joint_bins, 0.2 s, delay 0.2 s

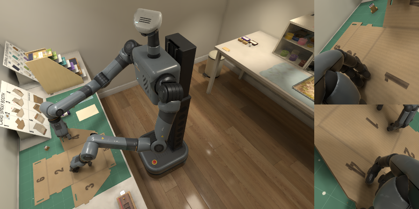R joints 52 13 -30 61 47 -89 -53, 646 -91 863, 2 -39 -92, 6 92 -39, 26, tips 18 17 108, 27 76 109, 6 44 75, -13 41 66. L joints 18 19 -21 95 23 -68 3, 606 156 819, -2 1 -100, -91 41 2, 54, tips 17 -13 124, 27 -86 124, 6 -81 124, -16 -81 121. Torso joints 670. Base. Camera 380 702 1786, -29 -59 -75, -89 46 -2

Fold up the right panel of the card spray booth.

132 127 121 127 127 126 133 60 128 128 128 128 128 128 128 128 128 128 128 128 128 128 128 128 128 128 128 154 128 128 128 127 130 128 128 128 128 128 128 128 129 128 128 128
